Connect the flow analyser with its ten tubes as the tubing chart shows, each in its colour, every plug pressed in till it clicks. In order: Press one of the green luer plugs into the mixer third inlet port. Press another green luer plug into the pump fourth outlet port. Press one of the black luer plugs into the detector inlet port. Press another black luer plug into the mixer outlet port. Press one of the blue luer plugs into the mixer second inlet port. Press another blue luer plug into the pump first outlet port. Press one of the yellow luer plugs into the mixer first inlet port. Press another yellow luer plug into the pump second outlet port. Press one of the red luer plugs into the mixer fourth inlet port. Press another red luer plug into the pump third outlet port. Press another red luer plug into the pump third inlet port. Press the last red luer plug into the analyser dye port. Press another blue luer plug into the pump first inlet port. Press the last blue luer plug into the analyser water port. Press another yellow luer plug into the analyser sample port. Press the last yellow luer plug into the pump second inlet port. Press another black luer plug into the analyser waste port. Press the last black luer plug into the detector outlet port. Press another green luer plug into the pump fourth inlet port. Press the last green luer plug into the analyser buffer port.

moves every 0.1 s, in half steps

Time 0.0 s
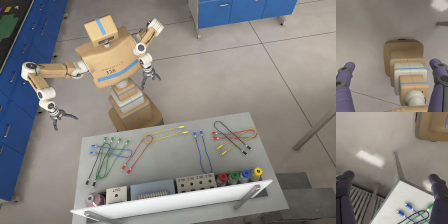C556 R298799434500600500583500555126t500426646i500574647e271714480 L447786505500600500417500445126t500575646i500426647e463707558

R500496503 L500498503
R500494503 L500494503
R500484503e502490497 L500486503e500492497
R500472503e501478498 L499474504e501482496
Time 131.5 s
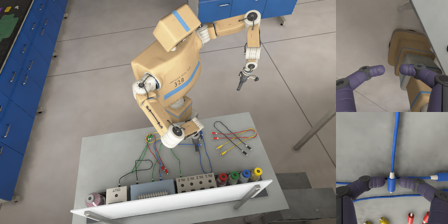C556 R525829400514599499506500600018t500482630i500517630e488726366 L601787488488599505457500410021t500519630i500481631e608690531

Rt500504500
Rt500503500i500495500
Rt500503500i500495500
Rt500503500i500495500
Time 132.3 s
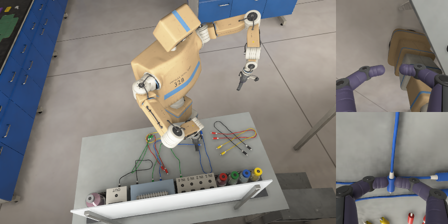C556 R525829399514599499506500600007t500487629i500511629e488726366 L601787488488599505457500410021t500519630i500481631e608690531

Rt500519487i500472478
hold
Ri500471477
hold
hold
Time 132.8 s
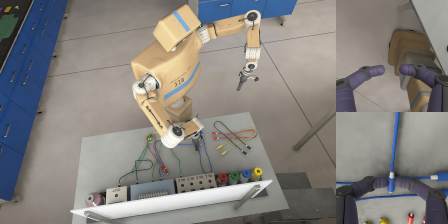C556 R525829400514599499506500600007t500488629i500511630e488726366 L601787488488599505457500410021t500519630i500481631e608690531

R500470500e504476495
R500440497501504498500e500454490
R499420492501524498500
R502412481503548500500
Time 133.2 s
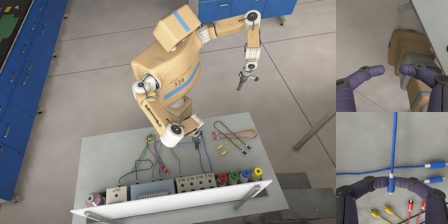C556 R525818399515599499513500599006t500488629i500510630e488718364 L601787488488599505457500410021t500519630i500481631e608690531

R506422464504566498500
R510446449505572497500
R512470440507574495500
R513488436505574494500e477496490
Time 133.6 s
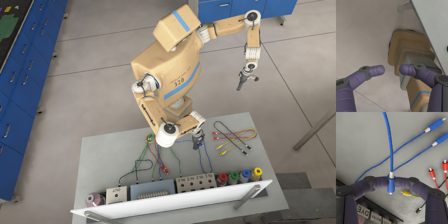C556 R528806388516599495561495579006t500488629i500510630e482711360 L601787488488599505457500410021t500519630i500481631e608690531

R512504433505574494500e482502491
R512512433505572494500
R511518429505570494500
R511524425505564491500
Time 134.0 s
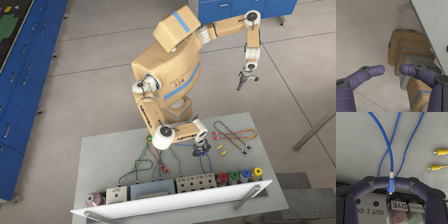C556 R531809373515598490593489536006t500488629i500510630e478713358 L601787488488599505457500410021t500519630i500481631e608690532

R510534423503546492500
R509540425501526496500
R507538434
R504530450
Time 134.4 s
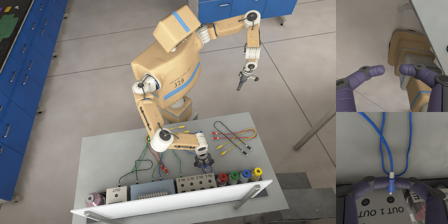C556 R533817357516598489598486512006t500488629i500510630e476719358 L601787488488599505457500410021t500519630i500481631e608690531

R503516474
hold
R499496502498500499500
hold
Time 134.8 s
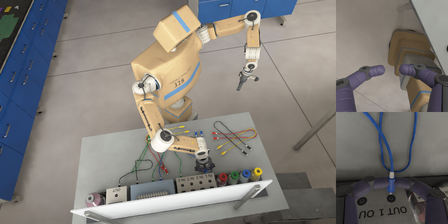C556 R534819353516598488598485513006t500488629i500510630e477720359 L601787488488599505457500410021t500519630i500481631e608690531

R499498502498500499500
hold
R498496499504498501500
R499496494513496503500
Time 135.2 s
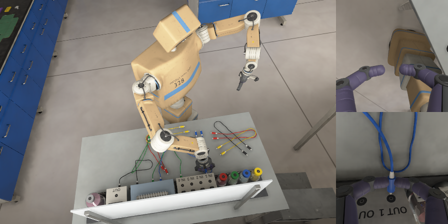C556 R534819353516598489598485513006t500488629i500510630e477720359 L601787488488599505457500410021t500519630i500481631e608690531

R501496493514496501500
R502496491
R499496492
R498498493
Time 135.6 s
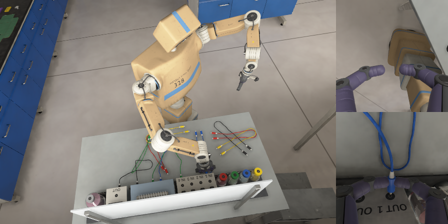C556 R534819351516599496598485514006t500488629i500510630e477721359 L601787488488599506457500410021t500519630i500481631e608690531

R499498492
R499496492
R499496489
R500496484
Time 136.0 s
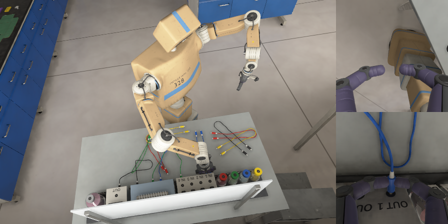C556 R535819349516599496598485514006t500488629i500510630e478721359 L601787488488599505457500410021t500519630i500481631e608690531

R499496482
R500496477
R500498477
R500498484
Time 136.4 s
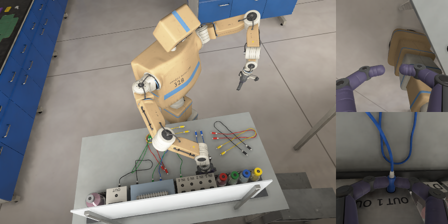C556 R535819348515599497598485515006t500488629i500510630e478721359 L601787488488599505457500410021t500519630i500481631e608690531

R499496489
R498498493e508494503
R499498494
hold
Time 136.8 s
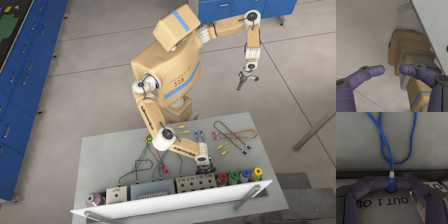C556 R535819348515599496598485514006t500488629i500510630e479720360 L601787488488599506457500410021t500519630i500481631e608690531

hold
hold
R497496500
R497496508
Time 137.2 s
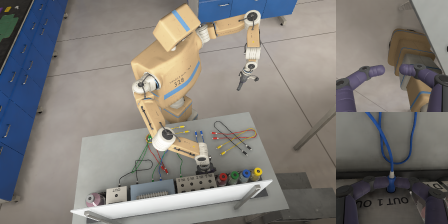C556 R535819348516599496598485514006t500488629i500510630e478720359 L601787488488599506457500410021t500519630i500481631e608690531

hold
hold
hold
hold
hold
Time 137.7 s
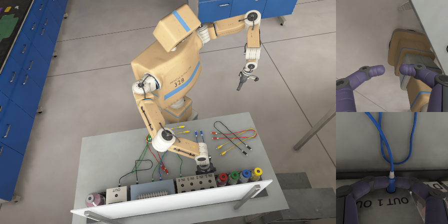C556 R535819348516599496598485514006t500488629i500510630e478720359 L601787488488599506457500410021t500519630i500481631e608690531

R498498503t500515490i500477483
R499498502t500505497i500491495
Rt500499500i500501500
Rt500497500i500503500
Rt500495500i500505500
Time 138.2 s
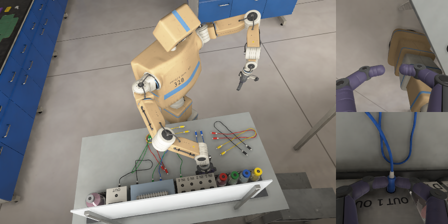C556 R535819348516599496598485514009t500486629i500512631e478720359 L601787488488599505457500410021t500519630i500481631e608690531

Rt500492501i500508500
Rt500493501i500508500
R498494503t500498500i500504500
R493480515t500501500
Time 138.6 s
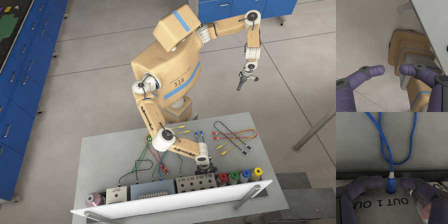C556 R535819348516599496598485514024t500479630i500520630e478720359 L601787488488599506457500410021t500519630i500481631e608690531

R490466525
R491460531
R493458535
R494448546499490502500
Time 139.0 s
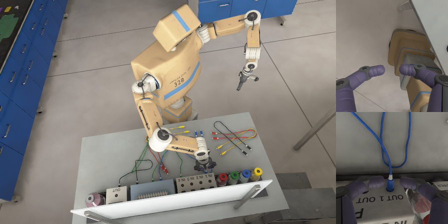C556 R533812354516599495598485514022t500480630i500519630e475715357 L601787488488599506457500410021t500519630i500481631e608690531

R494438562499478502500
R500442580498460503500
R508454593496446505500e534466512
R517474598495434503500e552476518
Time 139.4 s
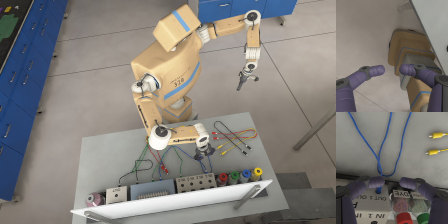C556 R534800370516599497591487540022t500480630i500519630e476708358 L601787488488599506457500410021t500519630i500481631e608690531

R524492598495428503500e558492526
R526504592495428503500e563498530
R523508587495428503500e562500534
R522506584494428501500e558498536
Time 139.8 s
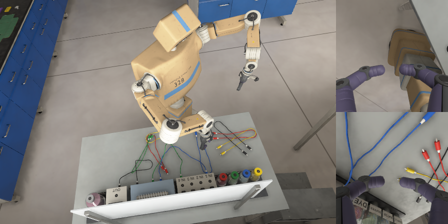C556 R539801390514599500557492582022t500480630i500519630e489707364 L601787488488599505457500410021t500519630i500481631e608690531

R522506584494428501500
R524506583496428499500
R525508587496426499500
R524508588496428499500
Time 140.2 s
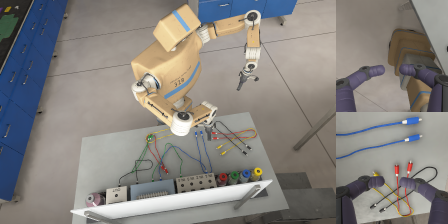C556 R545803409513599504505496600022t500480630i500519630e501707374 L601787488488599506457500410021t500519630i500481631e608690531

R524508591495430496500
R526508595495436496500
R526508595497442498500e551502577
R524508583500456497500e543502568
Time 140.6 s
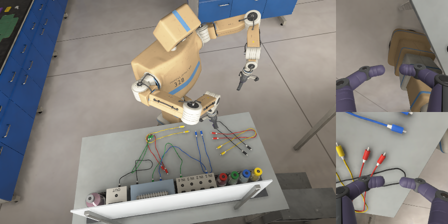C556 R551805429511599506457499590022t500480630i500519630e513708389 L601787488488599505457500410021t500519630i500481631e608690531

R517504562500472497500
R505500532500488497500
hold
hold
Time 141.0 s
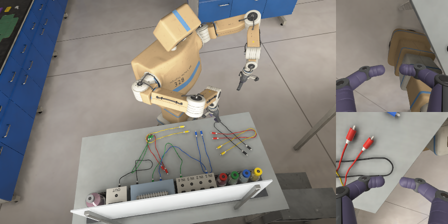C556 R553806438512599508446500584022t500480630i500519630e516708396 L601787488488599505457500410021t500519630i500481631e608690531

R496498499500500500500
R497498500
B495499492
B487497477
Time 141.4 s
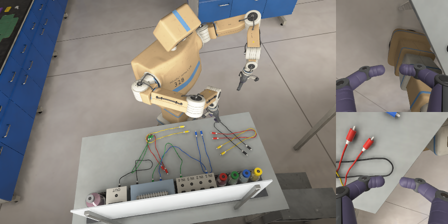C556 R553806438511599507446500584022t500480630i500519630e515708397 L601787487487599506457500410021t500519630i500481631e608690530

B479496462
B472494449
B466493439
B463493433
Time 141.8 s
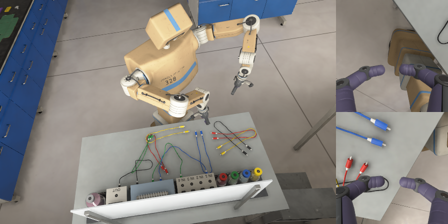C556 R535806435513599506459500591022t500480630i500519630e492708399 L589787477489599507444500417021t500519630i500481631e603690519

B461493430
B463493433
B466493438
B471494448
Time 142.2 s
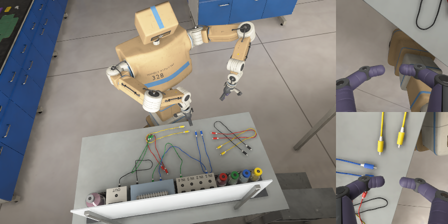C556 R510806435514599503478500598022t500480630i500519630e461708409 L572787465490599509429500430021t500519630i500481631e594690503

B478495462
B487497477
hold
hold
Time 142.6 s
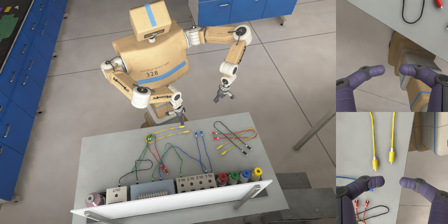C556 R501806436514599502486500599022t500480630i500519630e450708414 L565787462491599510423500436021t500519630i500481631e589690498

hold
hold
hold
hold
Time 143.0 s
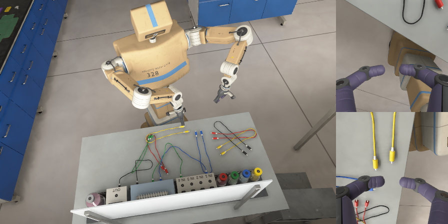C556 R501806436514599502485500599022t500480630i500519630e450708414 L565787462491599510424500436021t500519630i500481631e590690498

hold
R494520501
R492544501
R489560501
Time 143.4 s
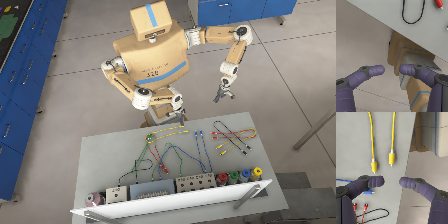C556 R500811436513599502485500599022t500480630i500519630e450712414 L565787462491599510424500435021t500519630i500481631e590690498

R487566500
R489556501e495554503
R492540501e489548501
R493528499e493536502
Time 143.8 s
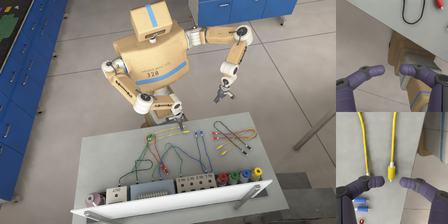C556 R499823436513599502485500599022t500480630i500519630e449723415 L565787462491599510424500436021t500519630i500481631e590690498

R496526499e496528505
R497524500e498526506
R497520500e498522506
R496512502e499516504
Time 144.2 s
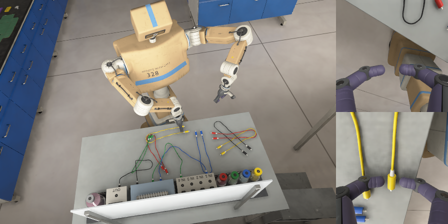C556 R499829436514599502485500599022t500480630i500519630e449728416 L565787462491599510424500436021t500519630i500481631e590690498

Re499508502
hold
R497498500500502500500
hold
